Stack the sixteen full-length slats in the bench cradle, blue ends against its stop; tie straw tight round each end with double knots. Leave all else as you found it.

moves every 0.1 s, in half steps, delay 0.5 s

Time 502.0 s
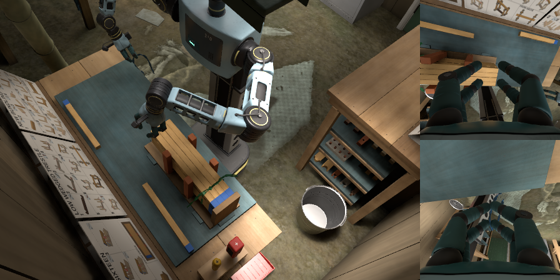C562 R421829540539591491465524590000t515494631i519508630m481508629r481492629e421714579 L458770405476597504428479566026t519521631i519479631m481479631r481521631e544737390

hold
hold
hold
hold
hold
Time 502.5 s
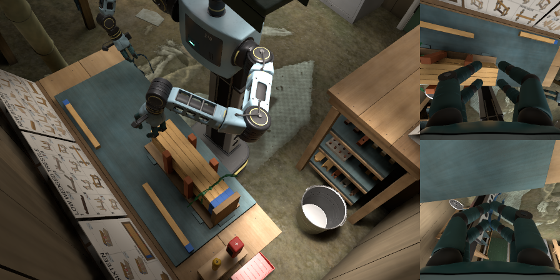C562 R421829540539591491465524590000t515494631i519508630m481508629r481492629e421714579 L458770405476597504428479566026t519521631i519479631m481479631r481521631e544737390

hold
hold
R504498500
R507498491496498498500
R513498474487494495500
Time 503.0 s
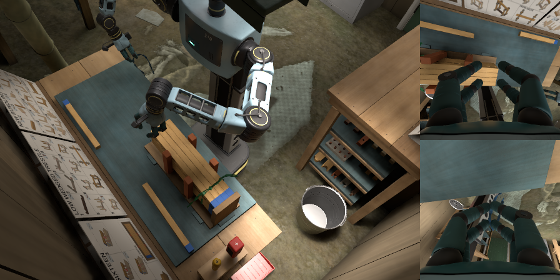C562 R421829540539591491465524590000t515494631i519508630m481508629r481492629e421714579 L458770405476597504428479566026t519521631i519479631m481479631r481521631e544737390

R521496454477488492500e500536524
R531492428465480492500e501554534
R540484401455470489500e500574540
R552472376443460490500e498592536
R561458353431448489500e491612525
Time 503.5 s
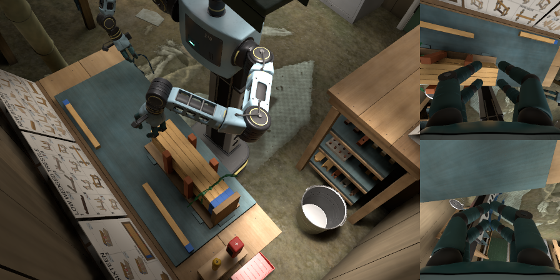C562 R421829539540591491464525590000t515494631i519508630m481508629r481492629e421714579 L458770405476597504428479566026t519521631i519479631m481479631r481521631e544737390

R571438334421436492500e483624510
R584416322413424495500
R596392321405412500500e461634452
R611370330400398508500e452624421
R621354347399388516500e442602383
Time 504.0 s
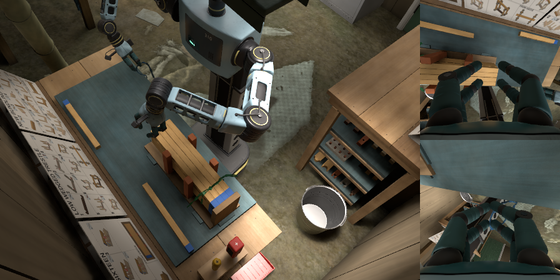C562 R428826521549583475452550572000t515494631i519508630m481508629r481492629e421724586 L458770405476597504428479566026t519521631i519479631m481479631r481521631e544737390

R632348374400378524500e436574352
R637350405403372534500e438538327
R637362440408366542500e447500312
R632380470415366549500r500512494e459464313
R618402496425368554500e475432318
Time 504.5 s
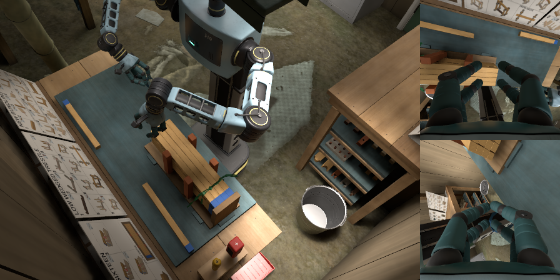C562 R446807487569563464432573496000t515494631i519508630m481508629r481492629e416750582 L458770405476597504428479566026t519521631i519479631m481479631r481521631e544737390

R602426514438376559500e496408325
R583448524448384562500e510394344
R563466530458394561500e527386369
R545480530468408556500r500512494e537390394
R529488527477422551500e542404415
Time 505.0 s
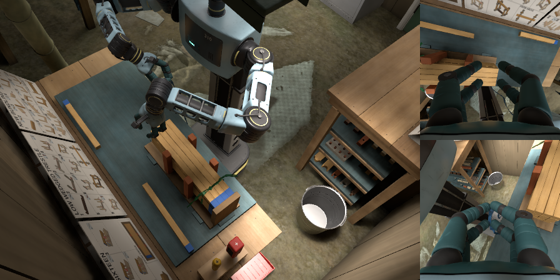C562 R472779471573567491466525409000t515494631i519508630m481508629r481492629e404757549 L458770404476597504428479566026t519521631i519479631m481479631r481521631e544737390

R516494522484438544500m500488494r500512494e540418438
R510496517490454535500e534438454
R505498514494470523500e523462471
R503498508497484512500
R501500506r500512494
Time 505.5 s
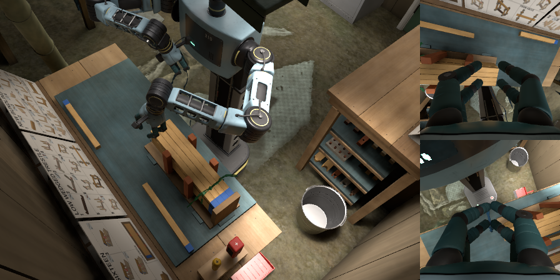C562 R485771475538592510538494408000t515494631i519508630m481508629r481493629e406737519 L458770404476597504428479566026t519521631i519479631m481479631r481521631e544737390

hold
hold
hold
hold
R500500504
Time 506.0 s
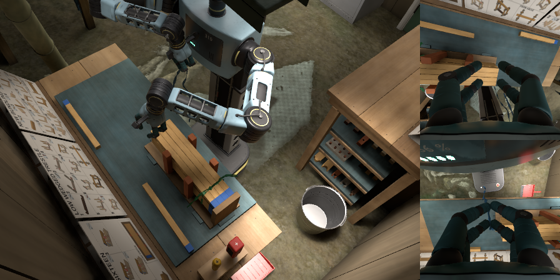C562 R487771478516598511562499421000t515494631i519508630m481507629r481493629e412725509 L458770404476597504428479566026t519521631i519479631m481479631r481521631e544737390

R501500506
hold
hold
hold
R500500502
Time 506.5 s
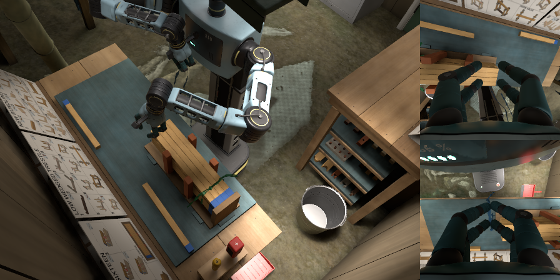C562 R486771478516598512562499422000t515494631i519508630m481507629r481493628e412725509 L458770404476597504428479566026t519521631i519479631m481479631r481521631e544737390

hold
hold
hold
hold
hold
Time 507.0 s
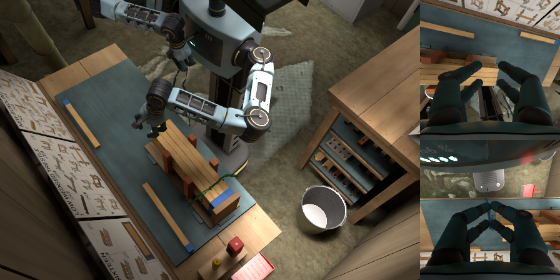C562 R486771478516598511562499422000t515494631i519508630m481507629r481493628e412725509 L458770404476597504428479566026t519521631i519479631m481479631r481521631e544737390

hold
hold
hold
hold
R495530494496500504500
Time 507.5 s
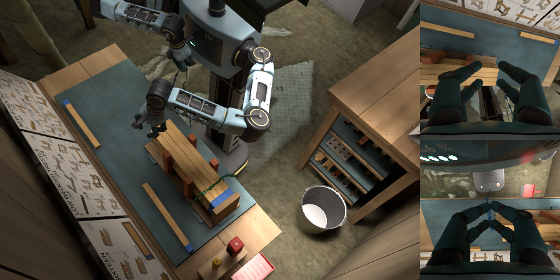C562 R486771478516598512562499422000t515494631i519508630m481507629r481493628e412725509 L458770404476597504428479566026t519521631i519479631m481479631r481521631e544737390

R490566483495500507500
R485618467489500513500
R479660456486500518500e507550471
R477692454482498524500
R478710458479498526500
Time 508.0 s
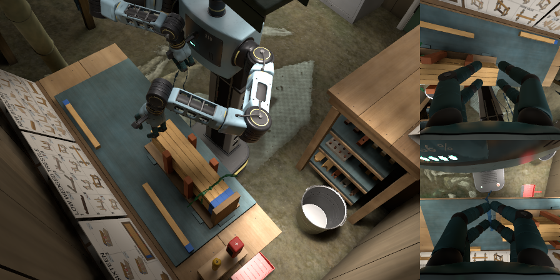C562 R486771478516598511562499422000t515494631i519508630m481507629r481493628e412725509 L458770404476597504428479566026t519521631i519479631m481479631r481521631e544737390

R480730466475498531500
R483738472471500533500
R488716479473498531500
R490680485475498527500e556588454
R495632490480498520500e547566467
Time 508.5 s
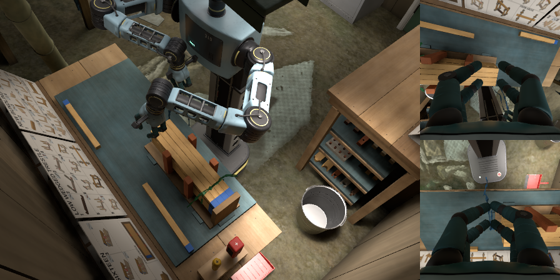C562 R482799470505600505562501422000t515494631i519508630m481507629r481493628e413733505 L458770404476597504428479566026t519521631i519479631m481479631r481521631e544737390

R495594492484498516500
R498560496
R498536498
hold
hold
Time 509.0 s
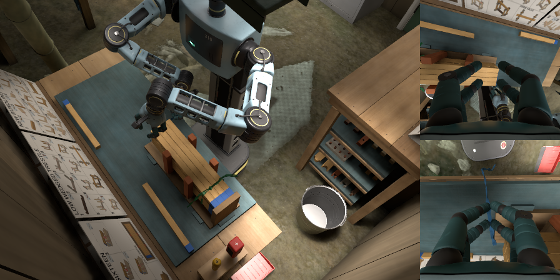C562 R479841464485598490562502422000t515494631i519508630m481507629r481493628e422751493 L458770404476597504428479566026t519521631i519479631m481479631r481521631e544737390

hold
Rm500489494r500511494
hold
hold
hold
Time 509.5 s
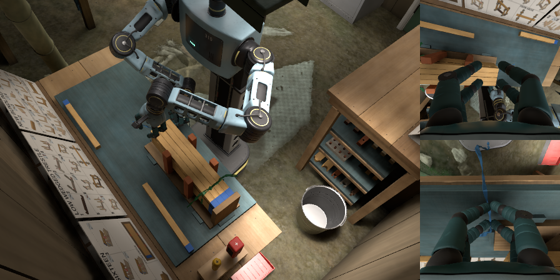C562 R478851463480597484562501422000t515495631i519508630m481506628r481495628e427758490 L458770404475597504428479566026t519521631i519479631m481479631r481521631e544737390

hold
hold
hold
hold
hold
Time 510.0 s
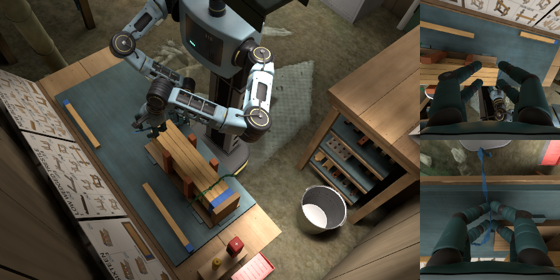C562 R478851463480597484563500422000t515495631i519508630m481506628r481495628e427758490 L458770404476597504428479566026t519521631i519479631m481479631r481521631e544737390

hold
hold
hold
hold
hold
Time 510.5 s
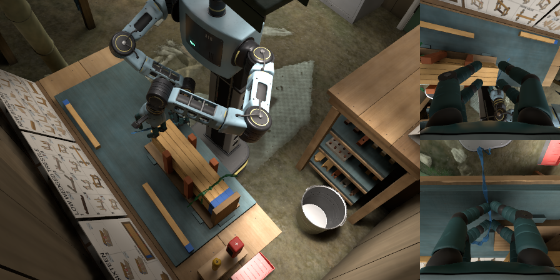C562 R478851463480597484563500422000t515495631i519508630m481506628r481495628e427758490 L458770404475597504428479566026t519521631i519479631m481479631r481521631e544737390

hold
hold
hold
hold
hold
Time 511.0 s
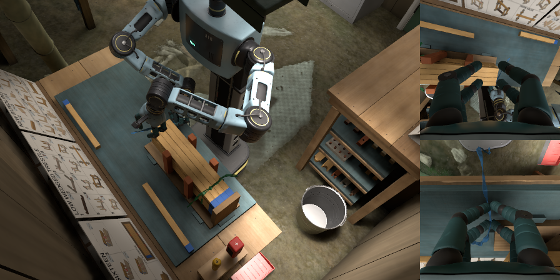C562 R478851463480597484563500422000t515495631i519508630m481506628r481495628e427758490 L458770404475597504428479566026t519521631i519479631m481479631r481521631e544737390

hold
hold
hold
hold
hold
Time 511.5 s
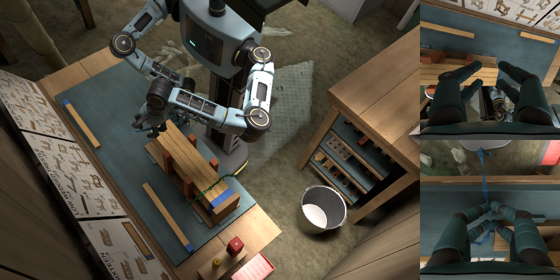C562 R478851463480597484563500422000t515495631i519508630m481506628r481495628e427758490 L458770404475597504428479566026t519521631i519479631m481479631r481521631e544737390

hold
hold
hold
hold
hold
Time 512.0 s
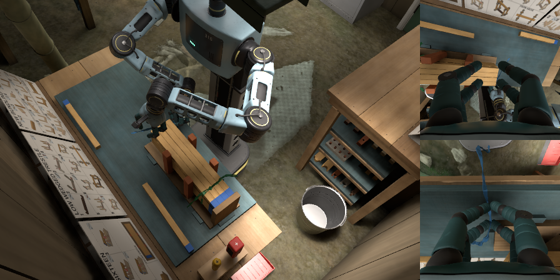C562 R478851463480597484563500422000t515495631i519508630m481506628r481495628e427758490 L458770404475597504428479566026t519521631i519479631m481479631r481521631e544737390

hold
hold
hold
hold
hold
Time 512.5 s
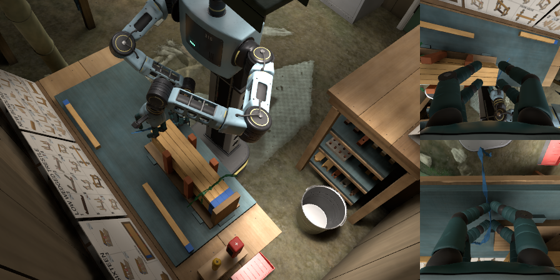C562 R478851463480597484563500422000t515495631i519508630m481506628r481495628e427758490 L458770404475597504428479566026t519521631i519479631m481479631r481521631e544737390

hold
hold
hold
hold
hold
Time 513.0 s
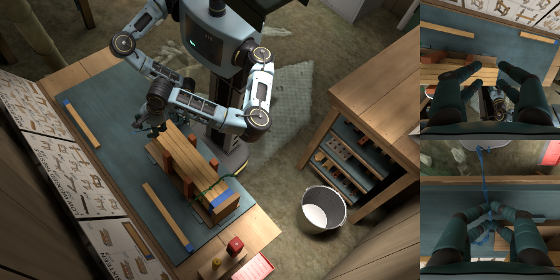C562 R478851463480597484563500422000t515495631i519508630m481506628r481495628e427758490 L458770404475597504428479566026t519521631i519479631m481479631r481521631e544737390

hold
hold
hold
hold
hold
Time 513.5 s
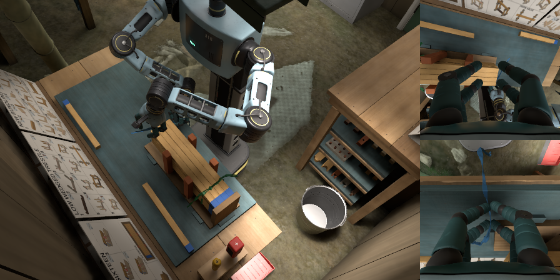C562 R478851463480597484563500422000t515495631i519508630m481506628r481495628e427758490 L458770404475597504428479566026t519521631i519479631m481479631r481521631e544737390

hold
hold
Rm500494497r500506497
hold
hold
